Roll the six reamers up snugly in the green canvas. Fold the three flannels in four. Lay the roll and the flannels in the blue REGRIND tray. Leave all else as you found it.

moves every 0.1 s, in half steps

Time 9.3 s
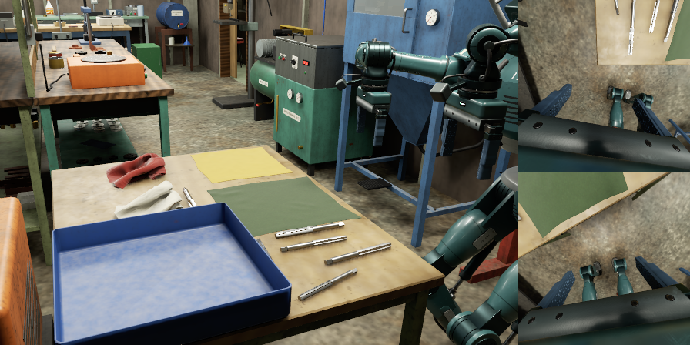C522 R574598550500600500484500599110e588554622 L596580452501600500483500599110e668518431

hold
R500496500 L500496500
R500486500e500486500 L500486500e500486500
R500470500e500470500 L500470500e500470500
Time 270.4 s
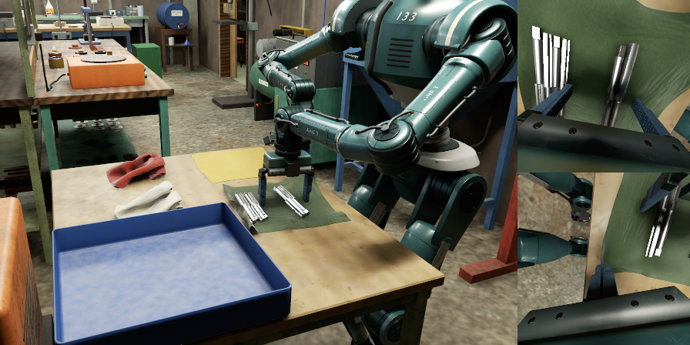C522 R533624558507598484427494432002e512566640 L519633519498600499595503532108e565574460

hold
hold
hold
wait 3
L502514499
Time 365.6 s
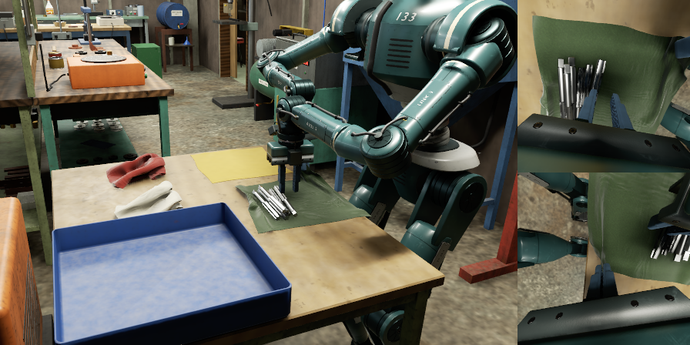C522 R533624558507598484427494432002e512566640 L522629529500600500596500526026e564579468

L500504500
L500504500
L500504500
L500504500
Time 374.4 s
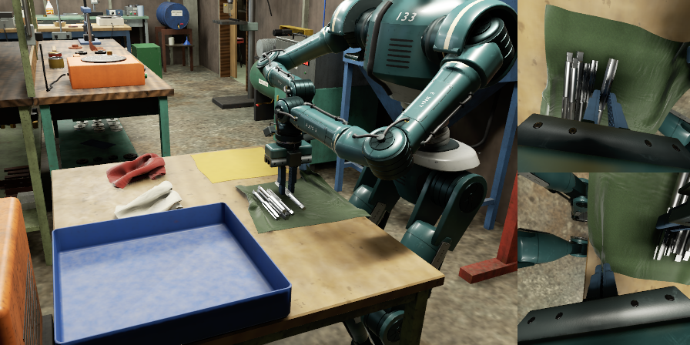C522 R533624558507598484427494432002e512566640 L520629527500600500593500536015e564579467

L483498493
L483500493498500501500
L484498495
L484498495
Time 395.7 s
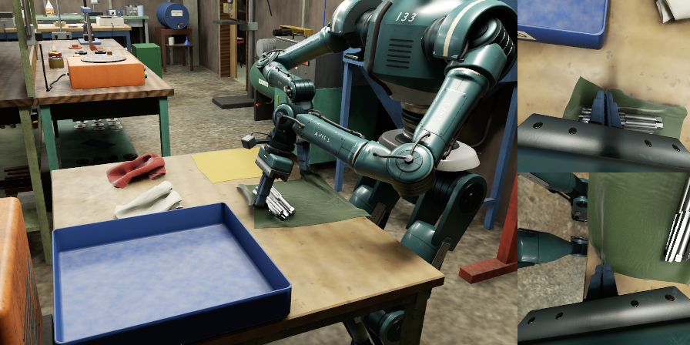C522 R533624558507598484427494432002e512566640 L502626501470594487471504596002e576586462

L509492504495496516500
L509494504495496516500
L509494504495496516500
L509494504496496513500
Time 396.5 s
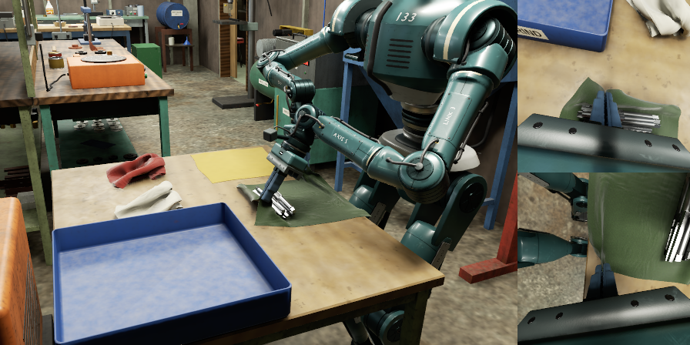C522 R533624558507598484427494432002e512566640 L505623503452585480466503594002e581589460

hold
hold
hold
hold
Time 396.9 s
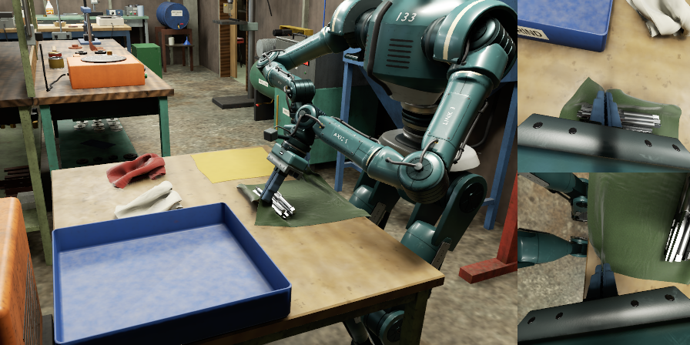C522 R533624558507598484427494432002e512566640 L506624503452585479466504594002e581590461

hold
hold
hold
hold
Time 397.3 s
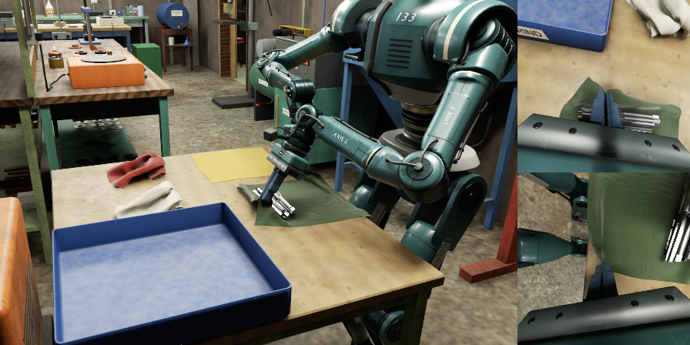C522 R533624558507598484427494432002e512566640 L506623503452585479466504594002e581590461

hold
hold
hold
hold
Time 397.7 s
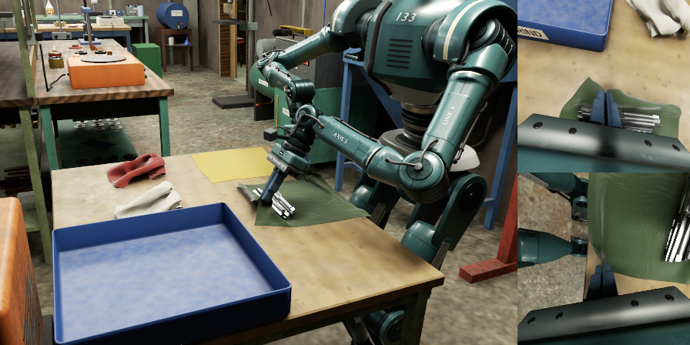C522 R533624558507598484427494432002e512566640 L506623503452585479466504594002e581590461

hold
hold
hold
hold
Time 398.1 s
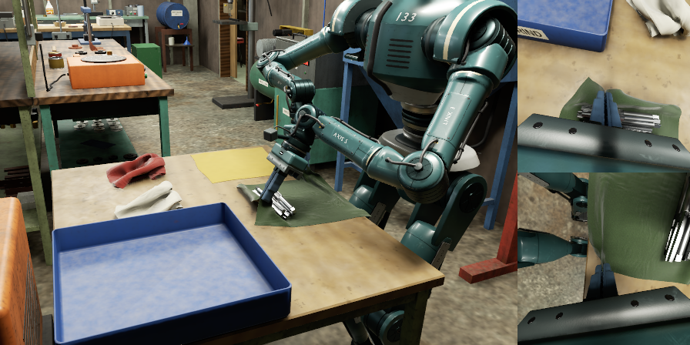C522 R533624558507598484427494432002e512566640 L506623503452585479466504594002e581590461

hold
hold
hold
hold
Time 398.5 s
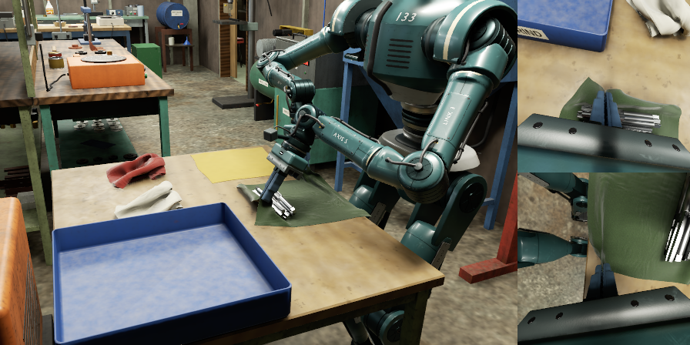C522 R533624558507598484427494432002e512566640 L506623503452585479466504594002e581590461

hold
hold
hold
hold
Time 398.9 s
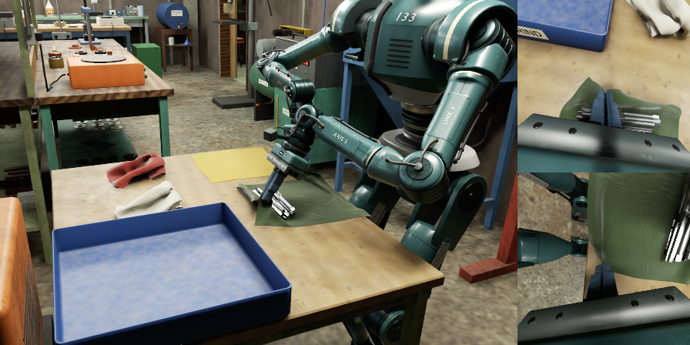C522 R533624558507598484427494432002e512566640 L506623503452585479466504594002e581590461

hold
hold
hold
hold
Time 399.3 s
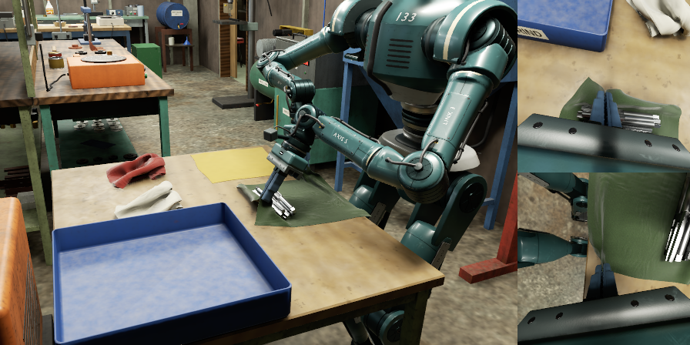C522 R533624558507598484427494432002e512566640 L506623503452585479466504594002e581590461

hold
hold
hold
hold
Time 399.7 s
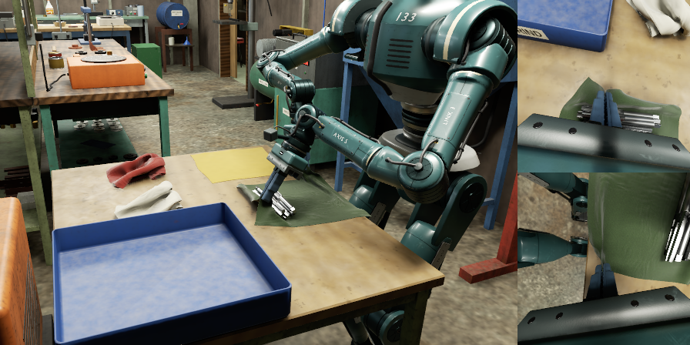C522 R533624558507598484427494432002e512566640 L506623503452585479466504594002e581590461

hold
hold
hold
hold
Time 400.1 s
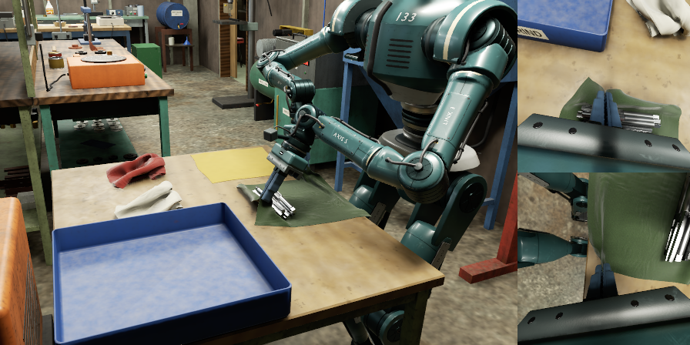C522 R533624558507598484427494432002e512566640 L506623503452585479466504594002e581590461

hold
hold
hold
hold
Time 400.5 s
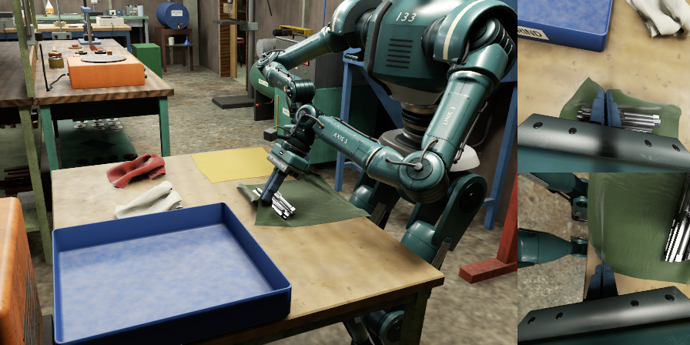C522 R533624558507598484427494432002e512566640 L506623503452585479466504594002e581590461

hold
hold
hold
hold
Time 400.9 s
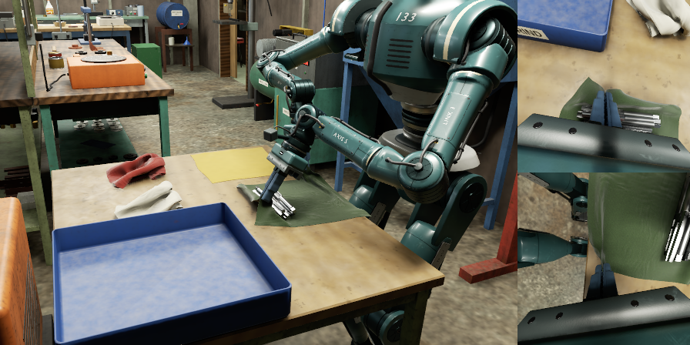C522 R533624558507598484427494432002e512566640 L506623503452585479466504594002e581590461

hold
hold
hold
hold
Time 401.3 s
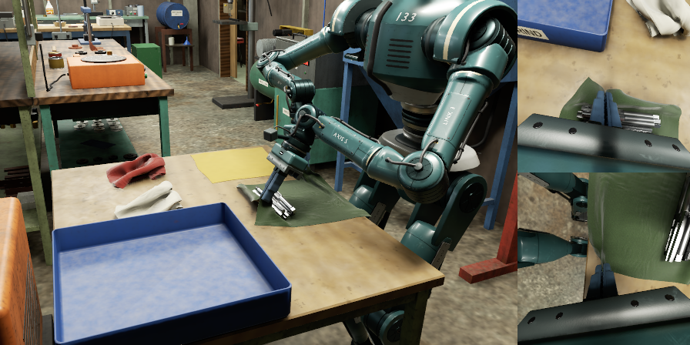C522 R533624558507598484427494432002e512566640 L506623503452585479466504594002e581590461

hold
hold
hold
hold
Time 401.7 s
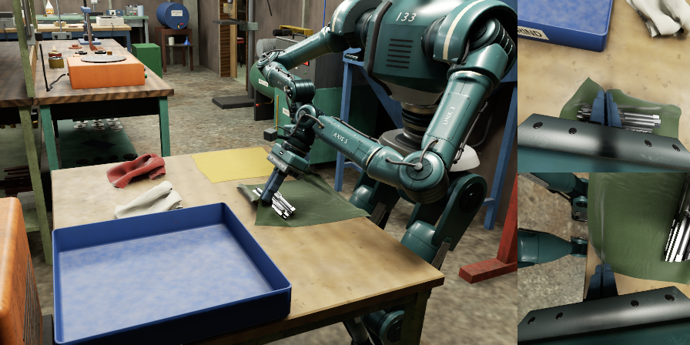C522 R533624558507598484427494432002e512566640 L506623503452585479466504594002e581590461

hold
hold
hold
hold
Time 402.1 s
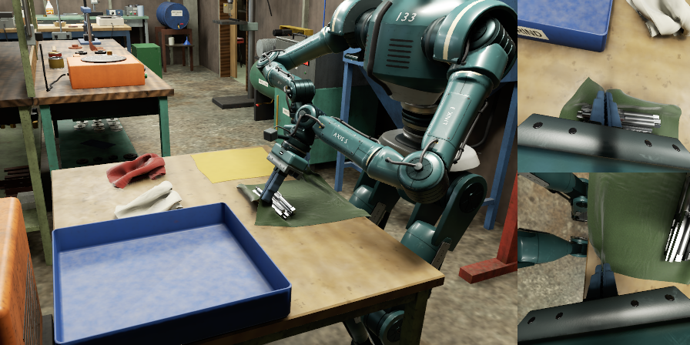C522 R533624558507598484427494432002e512566640 L506623503452585479466504594002e581590461

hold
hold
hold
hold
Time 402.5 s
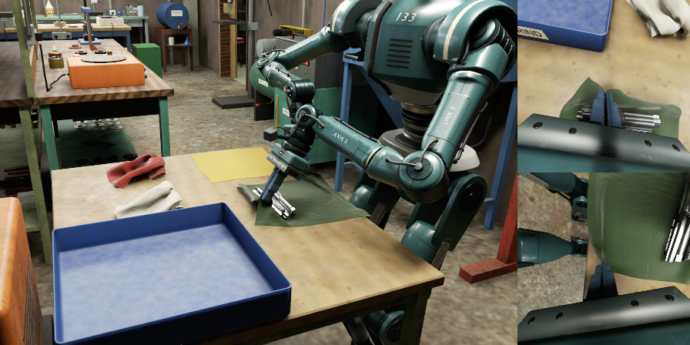C522 R533624558507598484427494432002e512566640 L506623503452585479466504594002e581590461

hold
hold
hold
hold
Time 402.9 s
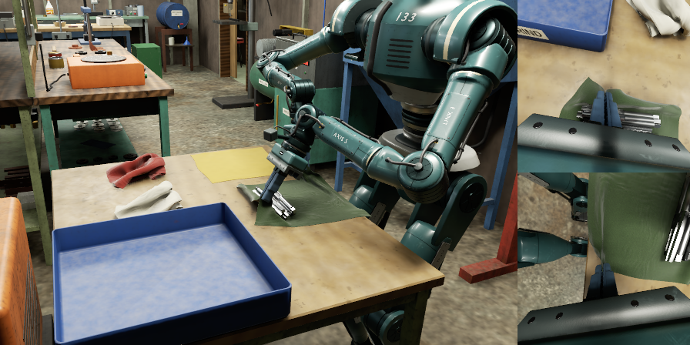C522 R533624558507598484427494432002e512566640 L506623503452585479466504594002e581590461

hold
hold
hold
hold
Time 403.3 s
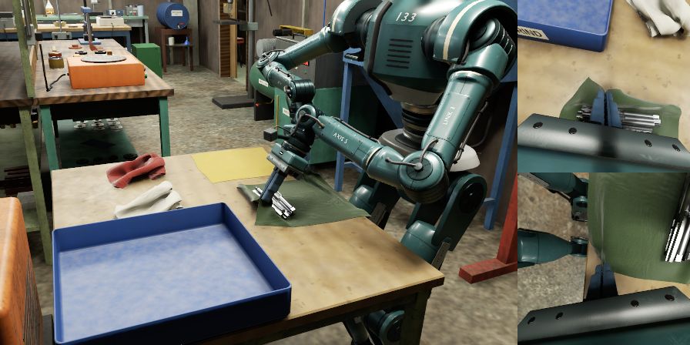C522 R533624558507598484427494432002e512566640 L506623503452585479466504594002e581590461

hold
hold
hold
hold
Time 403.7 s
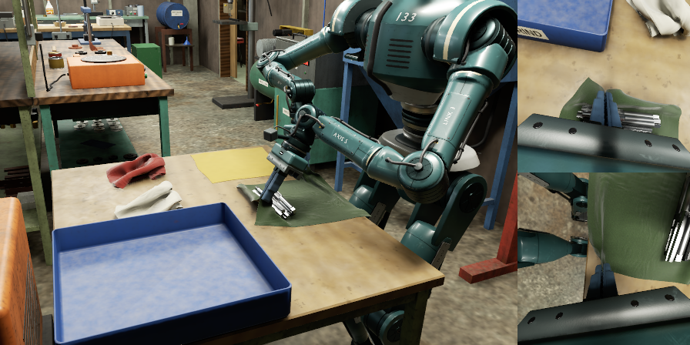C522 R533624558507598484427494432002e512566640 L506623503452585479466504594002e581590461

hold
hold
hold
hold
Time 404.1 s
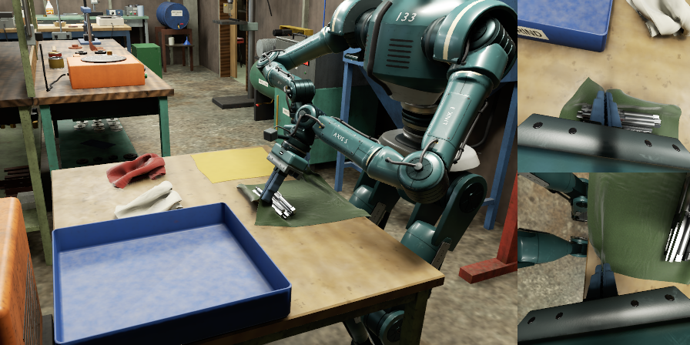C522 R533624558507598484427494432002e512566640 L506623503452585479466504594002e581590461

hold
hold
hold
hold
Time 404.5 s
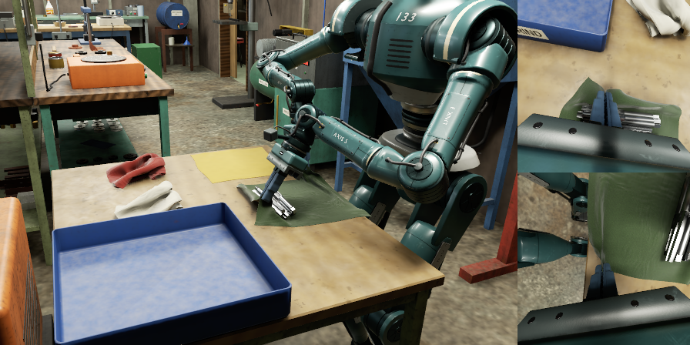C522 R533624558507598484427494432002e512566640 L506623503452585479466504594002e581590461

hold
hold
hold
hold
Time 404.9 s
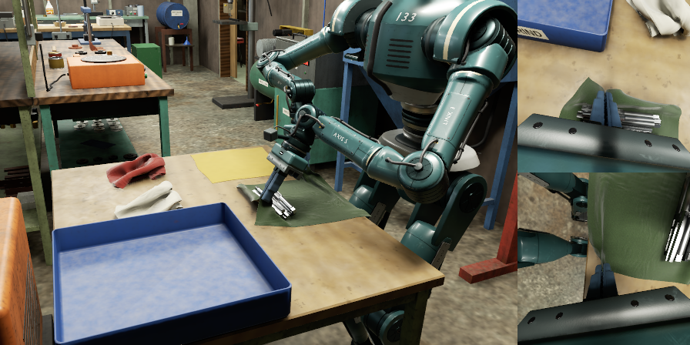C522 R533624558507598484427494432002e512566640 L506623503452585479466504594002e581590461

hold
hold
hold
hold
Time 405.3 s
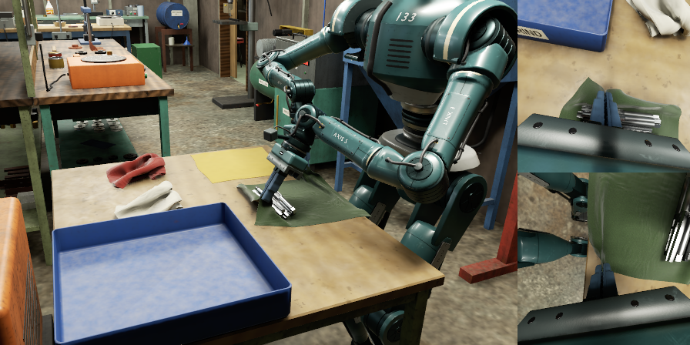C522 R533624558507598484427494432002e512566640 L506623503452585479466504594002e581590461

L499500498501500497500
R503500501501498502500 L499500498502502495500
R505502502503496501500 L496502497504504489500
R508504503504496503500 L492504497507504483500
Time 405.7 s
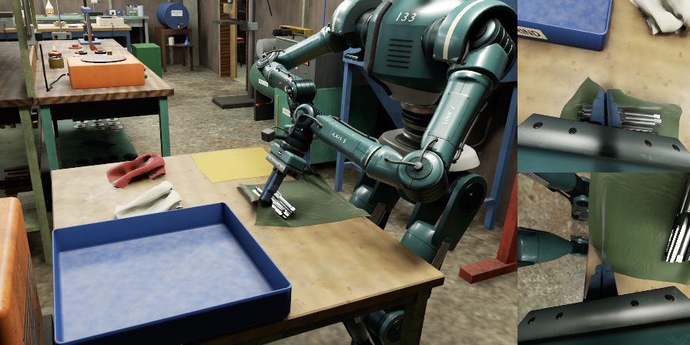C522 R534624559507599485428494431002e512566639 L505624503455587481467504594002e581589461

R509504504506494504500 L490504498509504478500
R510504506506494504500 L489504496508504476500e472482503
R510506506506492504500 L489504496507506474500
R510506506506492504500 L489504496509506473500
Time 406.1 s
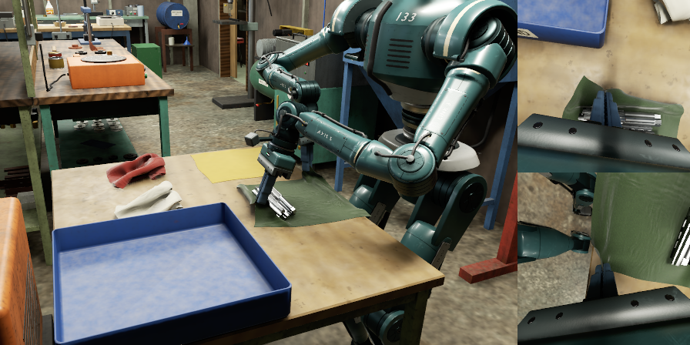C522 R536625560505599490431496428002e512567637 L503625502470595487471504596002e575586462

R509506504506492504500 L492506497512504474500
R509506504506492504500 L493510495512504476500
R512508505505492502500 L494512496513506478500
R510508506505492502500 L494512496514504479500
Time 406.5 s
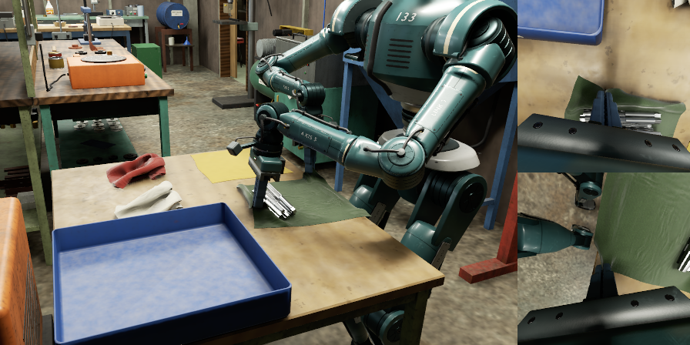C522 R538627561503600494435497424002e511569634 L501626501486599496474500597002e570583464

R510510506506492504500 L495512498516504479500
R509510504506490504500 L495514498516504479500
R509508504505490502500 L495514498516504479500
R509506504504492503500 L495512498517504480500
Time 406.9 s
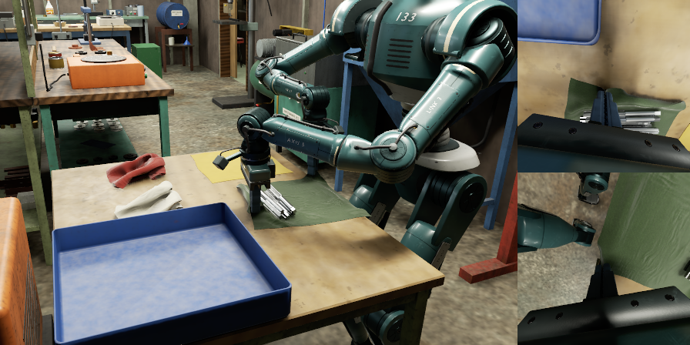C522 R540629562501600498441499420002e511571632 L500630500504599509477492597002e566581467

R506506504504494503500 L497508499517504480500
L497504499518504482500
L497502499517504485500
R500500500 L500502500515502486500
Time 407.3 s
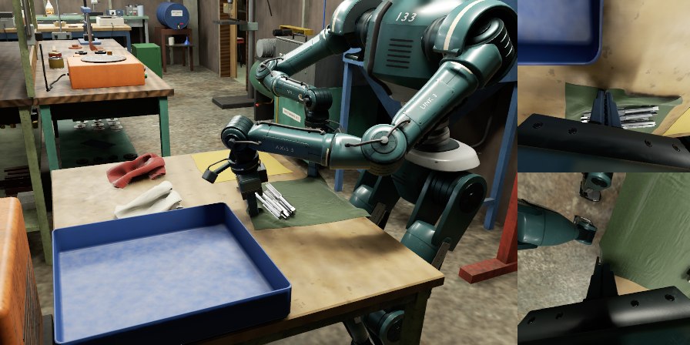C522 R541630562500600500443500418002e511571631 L499631500516597521478483596002e562579470

L500500500511502490500
L500500500506502495500
hold
hold
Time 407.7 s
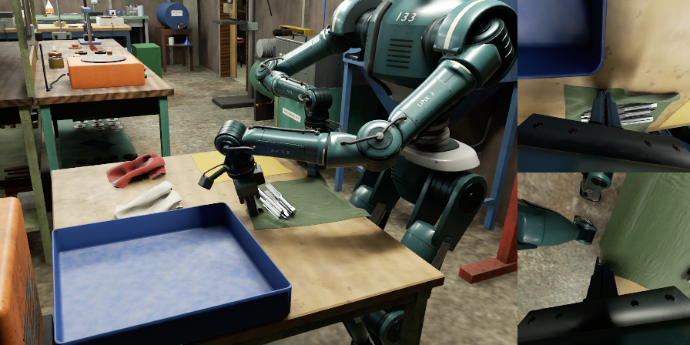C522 R541630562500600500443500418002e511571631 L499631500522594527478477595002e560577471

hold
hold
hold
hold
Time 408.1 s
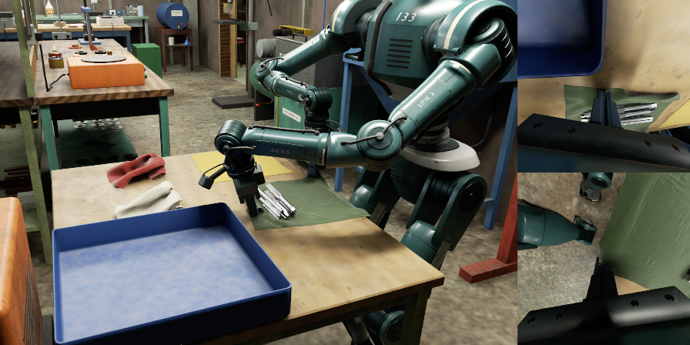C522 R541630562500600500443500418002e511571631 L499631500522594527478478595002e560577471

R500500500500500500540
R500500500500500500540
R500500500500500500540
R500500500500500500540
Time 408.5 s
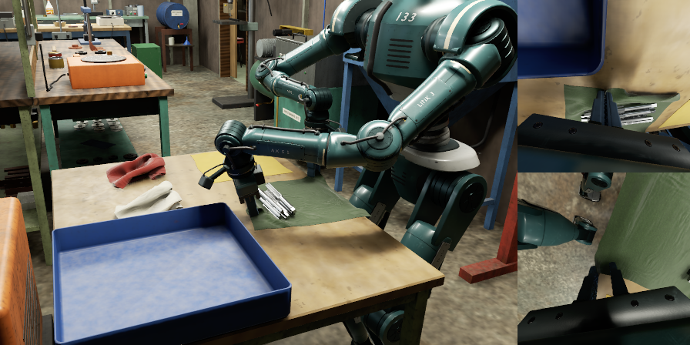C522 R541630562500600500443500418026e511571631 L499631500522594527478478595002e560577471

R500500500500500500540
R500500500500500500540
R500500500500500500536
hold
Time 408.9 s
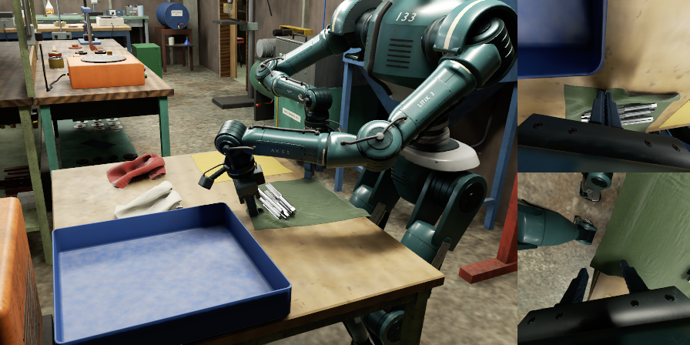C522 R541630563500600500443500418062e511571631 L499631500522594527478478595002e560577471

hold
hold
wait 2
R501500502
hold
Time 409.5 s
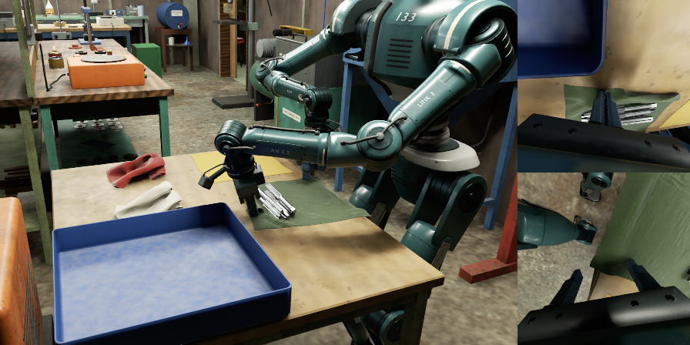C522 R541630563500600500443500418080e511571631 L499631500522594527478478595002e560577471

R504498503
hold
R502498504
hold
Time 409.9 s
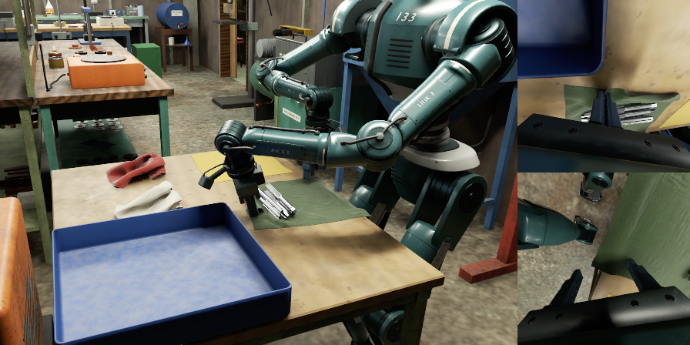C522 R541629563500600500443500418080e511571631 L499631500522594527478478595002e560577471

R501494502500502500500
R501486502500504500500
R499476498500506500500
R496470497500508500500
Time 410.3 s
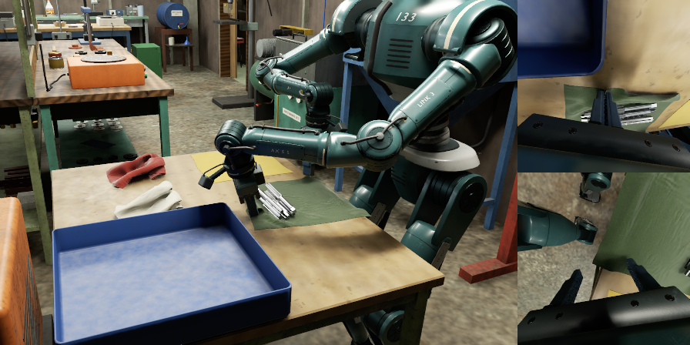C522 R541626563500600500440500420080e511570631 L499631500522594527478478595002e560577471

R492472488500510500500
R484476477500514500500
R475482463502516499500
R468488454500518500500
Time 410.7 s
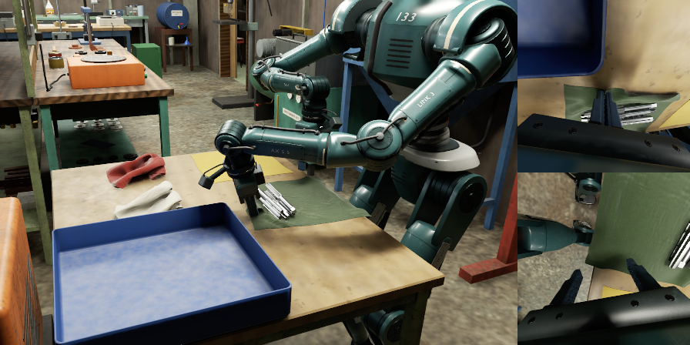C522 R537621557500600500432500427080e509570627 L499631500522594527478478595002e560577471

R465490448500518500500
R466490446500518500500
R466490446500518500500
R464490446500518500500
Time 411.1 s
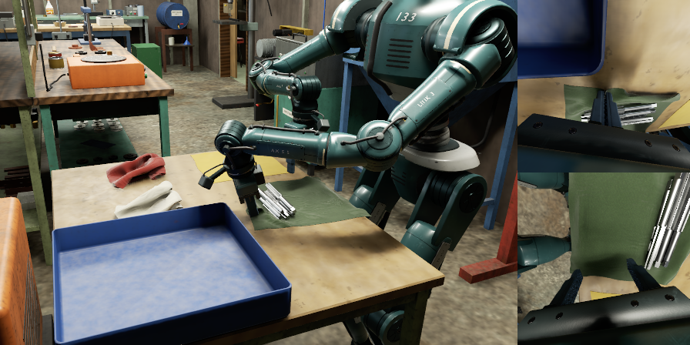C522 R530619546501600500423501437080e506571617 L499631500522594527478478595002e560577471

R464490446500518500500
R466494446500518500500
R466500446499518503500
R466508446499518503500
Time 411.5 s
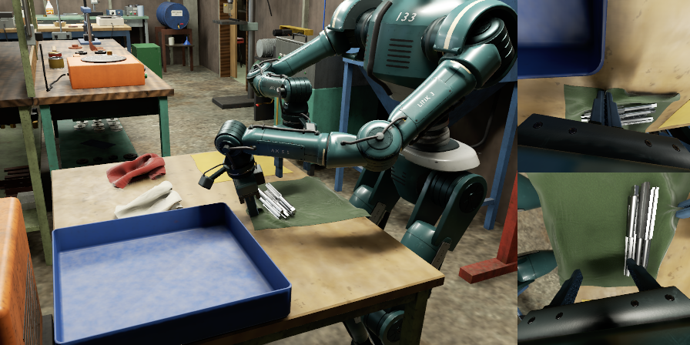C522 R523618534500600500415500448080e505571607 L499631500522594527478478595002e560577471

R469514446500518500500
R469516446500518500500
R469516448498516501500
R473514451498516501500
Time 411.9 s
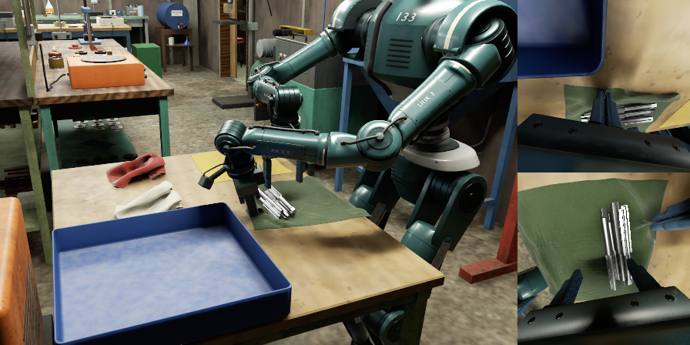C522 R516622523501600500409501459080e506572598 L499631500522594527478478595002e560577471

R478512462498512501500
R487506478498508501500
R493502490
hold
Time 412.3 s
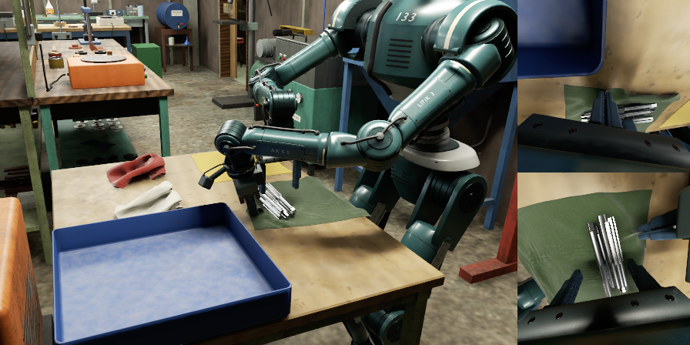C522 R514623519500600500407500464080e506572593 L499631500522594527478478595002e560577471

hold
hold
hold
hold
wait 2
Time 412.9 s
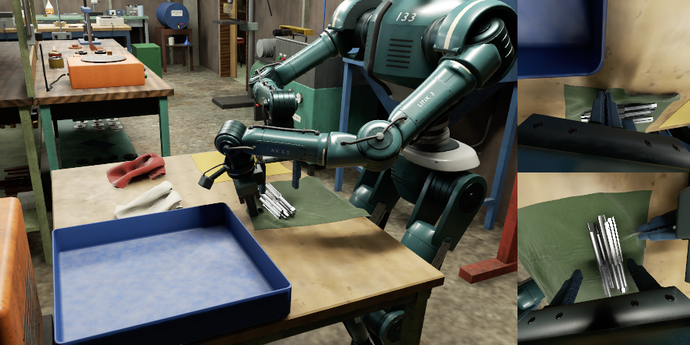C522 R514623519500600499407500464080e506572593 L499631500522594527478478595002e560577471

hold
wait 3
R500502500
R499506498
R499512498
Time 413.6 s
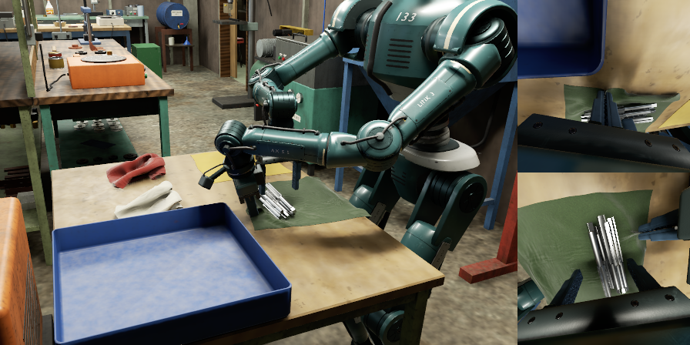C522 R513624518500600500407500464080e506572593 L499631500522594527478478595002e560577471

R497516499
R497518499
R497518499
R499518498
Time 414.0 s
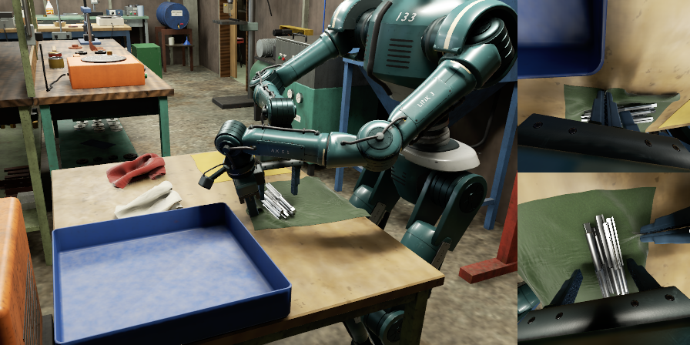C522 R513627518500600500407500464080e507573593 L499631500522594527478478595002e560577471

R500518500
R500516500
R500516500
R500514500
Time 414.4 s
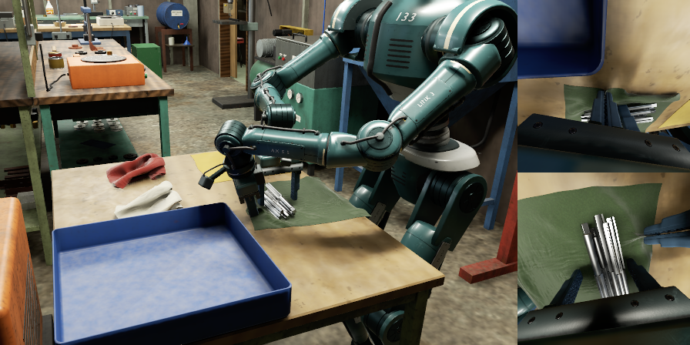C522 R513631518500600500407500464080e508575593 L499631500522594527478478595002e560577471

R501512502
R503506501
R504502503
R505500502
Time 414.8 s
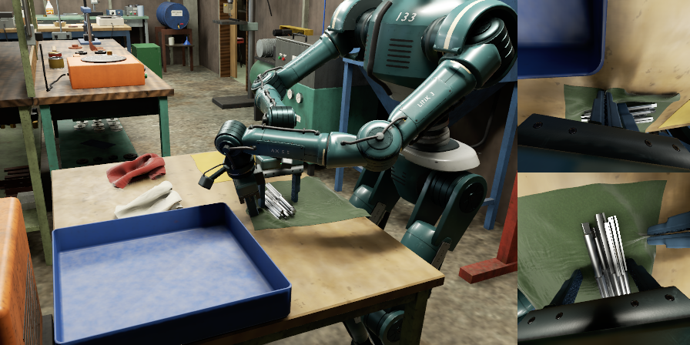C522 R513632518500600499407500464080e508575593 L499631500522594527478478595002e560577471

R505502502
R505500502
R505500502
R506500504
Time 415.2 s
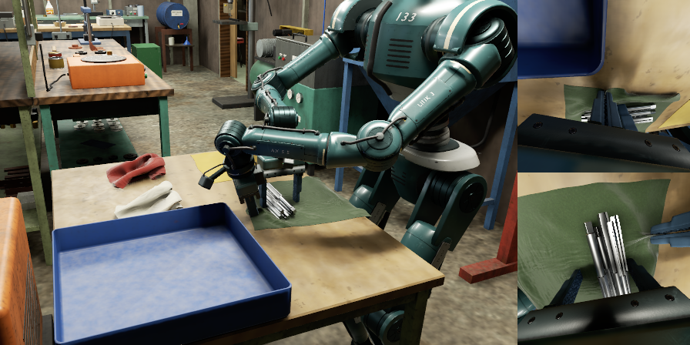C522 R514632519500600499407500464081e509576593 L499631500522594527478478595002e560577471

R508500503
R508500503
R508500503
R508500503
